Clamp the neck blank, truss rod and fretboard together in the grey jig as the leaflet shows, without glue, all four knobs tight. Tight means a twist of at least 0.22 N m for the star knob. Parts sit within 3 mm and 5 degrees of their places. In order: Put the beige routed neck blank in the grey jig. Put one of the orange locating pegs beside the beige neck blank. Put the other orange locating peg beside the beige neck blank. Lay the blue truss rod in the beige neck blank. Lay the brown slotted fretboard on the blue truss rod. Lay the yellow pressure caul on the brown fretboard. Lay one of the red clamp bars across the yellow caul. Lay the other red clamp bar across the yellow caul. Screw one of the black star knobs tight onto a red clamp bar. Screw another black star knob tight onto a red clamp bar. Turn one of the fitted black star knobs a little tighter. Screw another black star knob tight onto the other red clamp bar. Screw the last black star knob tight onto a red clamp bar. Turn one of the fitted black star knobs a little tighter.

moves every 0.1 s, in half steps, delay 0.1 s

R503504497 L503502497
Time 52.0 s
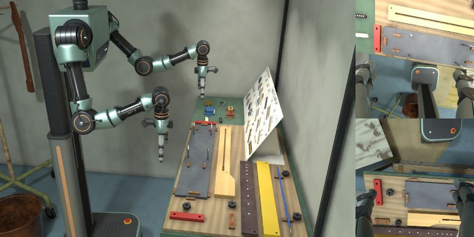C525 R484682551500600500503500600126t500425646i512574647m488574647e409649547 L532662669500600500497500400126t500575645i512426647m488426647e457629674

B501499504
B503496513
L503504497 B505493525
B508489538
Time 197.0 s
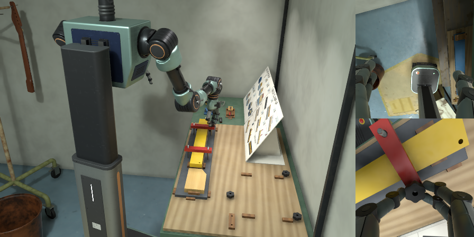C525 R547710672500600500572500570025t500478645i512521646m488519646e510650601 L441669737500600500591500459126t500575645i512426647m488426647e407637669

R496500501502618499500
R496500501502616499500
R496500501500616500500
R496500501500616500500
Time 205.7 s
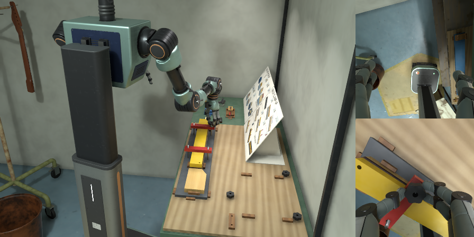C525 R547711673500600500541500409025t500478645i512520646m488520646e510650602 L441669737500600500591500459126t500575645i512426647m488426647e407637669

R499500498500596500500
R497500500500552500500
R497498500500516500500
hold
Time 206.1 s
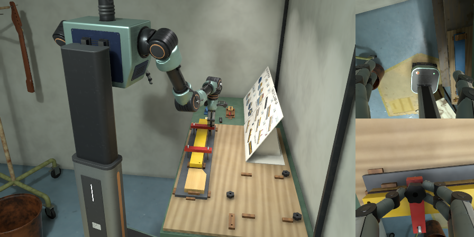C525 R547711673500600500478500402025t500478645i512520646m488520646e510650602 L441669737500600500591500459126t500575645i512426647m488426647e407637669

hold
Rt500512496i500491497m500490497
R497498500502498499500t500501500i500499500m500499500
R497498500502492499500t500499500i500501500m500501500
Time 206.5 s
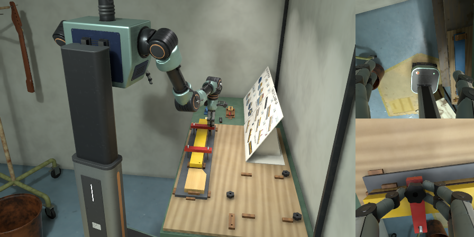C525 R547711673500600500478500403026t500477645i512521646m488521647e510650602 L441669737500600500591500459126t500575645i512426647m488426647e407637669

R497500500500482500500t500497500i500502500m500502500
R496500498500446500500t500496500i500503500m500503500
R496500498500408500500t500495500i500505500m500507500
R496500498500388500500
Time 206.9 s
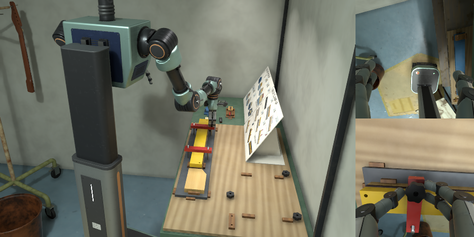C525 R547710673500600500516500401035t500473645i512525647m488525647e510650602 L441669737500600500591500459126t500575645i512426647m488426647e407637669

R496502498500388500500m500504500
R496502498500384500500
R496500498502382499500
R497500497502386499500
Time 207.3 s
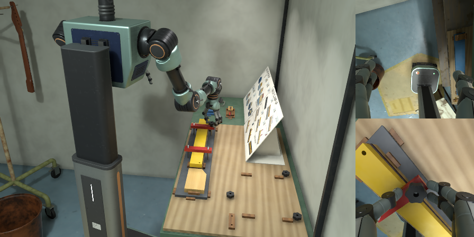C525 R547710673500600500584500446040t500471645i512528647m488529647e510650602 L441669737500600500591500459126t500575645i512426647m488426647e407637669

R496500495500386500500
R497500497500384500500
R497500497500382500500
R497500497500384500500
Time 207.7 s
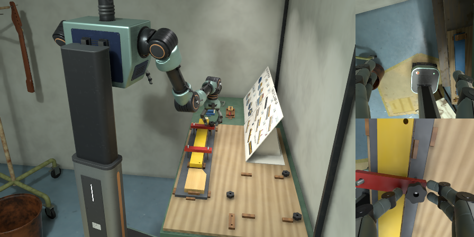C525 R547710673500600500599500515040t500471645i512528647m488529647e510650601 L441669737500600500591500459126t500575645i512426647m488426647e407637669

R497500497500384500500
R499500498500384500500
R499500498502384499500
R499500498502384499500
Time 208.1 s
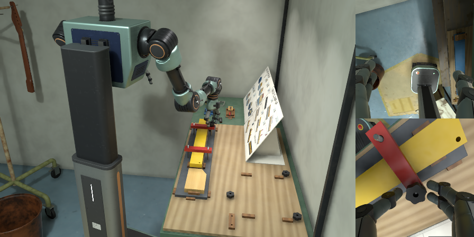C525 R547710672500600500545500589040t500471645i512528647m488529647e510650601 L441669737500600500591500459126t500575645i512426647m488426647e407637669

R499500498500384500500
R499500498500386500500
R499500498500386500500
R499502498500386500500
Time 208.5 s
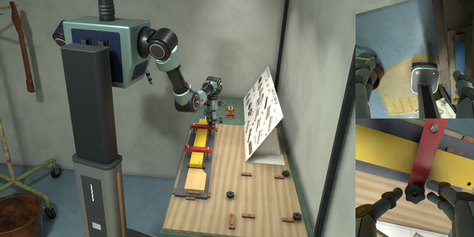C525 R547710672500600500463500593040t500471645i512528647m488529647e510650601 L441669737500600500591500459126t500575645i512426647m488426647e407637669

R497500500499384498500
R497500500500382500500
R497500500500384500500
R499500498502384499500
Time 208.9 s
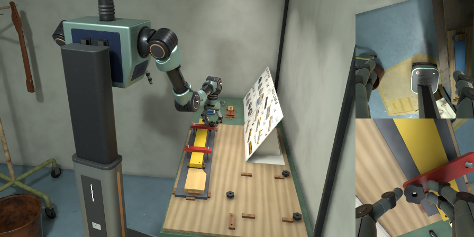C525 R547711672500600500406500534040t500471645i512528647m488529647e510650601 L441669737500600500591500459126t500575645i512426647m488426647e407637669

R497500500502384499500
R497500500500384500500
R497500500500386500500
R496500501500388500500
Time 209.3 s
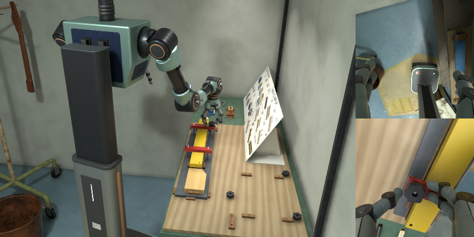C525 R547710673500600500412500452040t500471645i512528647m488529647e510650601 L441669737500600500591500459126t500575645i512426647m488426647e407637669

R497500500500420500500
R497500500500462500500
hold
hold
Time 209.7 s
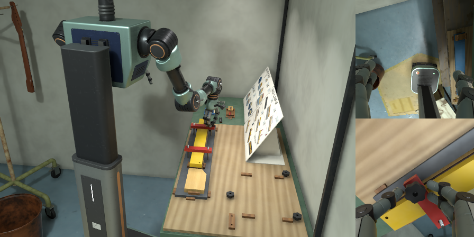C525 R547711673500600500435500424040t500471645i512528647m488529647e510650602 L441669737500600500591500459126t500575645i512426647m488426647e407637669

Rt500501500i500498500m500497500
Rt500505500i500495500m500494500
Ri500495500
Rt500505500i500495500m500494500
Rt500505500i500495500m500494500
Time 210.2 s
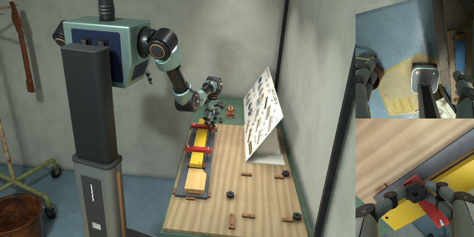C525 R547711673500600500435500424031t500475645i512523647m488523647e510650602 L441669737500600500591500459126t500575645i512426647m488426647e407637669

Rt500505500i500494500m500494500
Rt500502499i500498499m500497499
Rt500510497i500492497m500492497
Rt500518493i500486495m500486494
Rt500522491i500483494m500483493
Rm500484494
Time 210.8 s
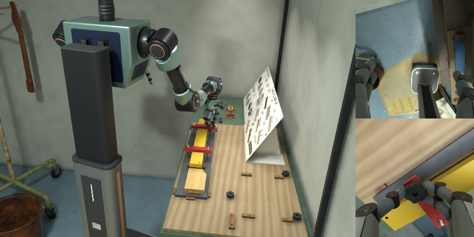C525 R547711673499600500435500424025t500478645i512521646m488520647e510650602 L441669737500600500591500459126t500575645i512426647m488426647e407637669

R497500497500534500500i500483494m500483494
R497500497500580500500
R497500497499608498500
R497500497499616498500
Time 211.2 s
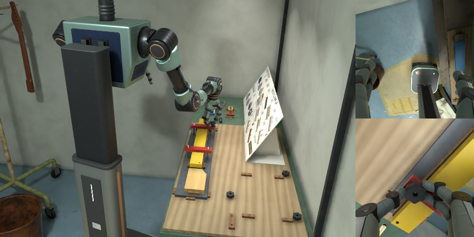C525 R547711673500600500408500462025t500478645i512521646m488520646e510650602 L441669737500600500591500459126t500575645i512426647m488426647e407637669

R497500497500618500500
R496500495502620499500
R496500495500618500500
R495500497500616500500
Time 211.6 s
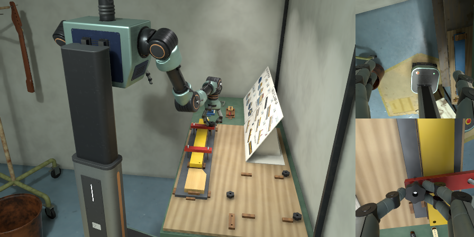C525 R547711673500600500410500544025t500478645i512521646m488520646e510650601 L441669737500600500591500459126t500575645i512426647m488426647e407637669

R495500497500616500500
R495500497500618500500
R493500498500618500500
R493500498500618500500
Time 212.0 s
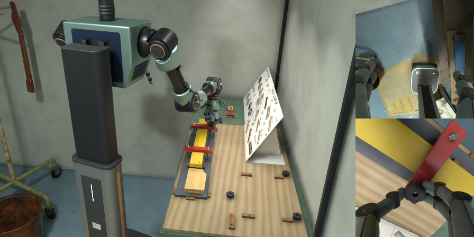C525 R547711672500600500475500597025t500478645i512521646m488520646e510650601 L442669737500600500591500459126t500575645i512426647m488426647e407637669

R493500498500616500500
R493500498500618500500
R492500499500616500500
R493500501500618500500
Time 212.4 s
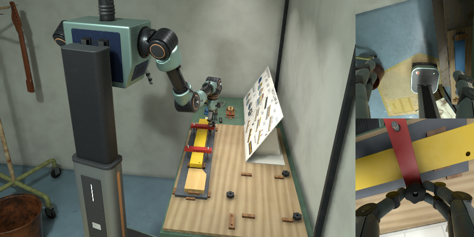C525 R547711672500600500556500583025t500478645i512521646m488520647e510650601 L442669737500600500591500459126t500575645i512426647m488426647e407637669

R493500501500616500500
R493498501500618500500
R494500502501616502500
R494500502501616502500
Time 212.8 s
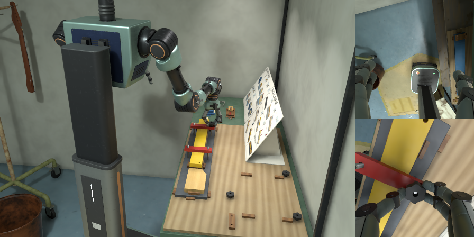C525 R547711672500600500599500514025t500478645i512521646m488520647e510650601 L442669737500600500591500459126t500575645i512426647m488426647e407637669

R496498501502618499500
R496500501500618500500
R497500503500618500500
R497498503500618500500
